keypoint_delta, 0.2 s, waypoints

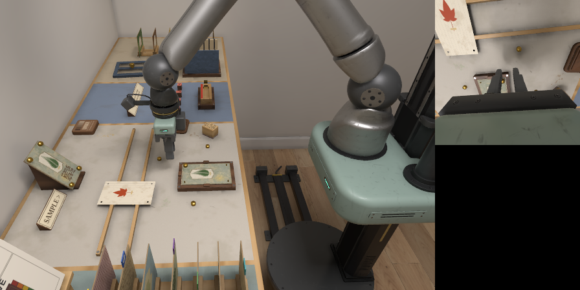R -120 518 618, 1 100 0, -4 0 100, 22. Base. Camera 574, 1 63 78, 100 -1 0

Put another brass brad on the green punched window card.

R468504523500500501499500501 B500500500
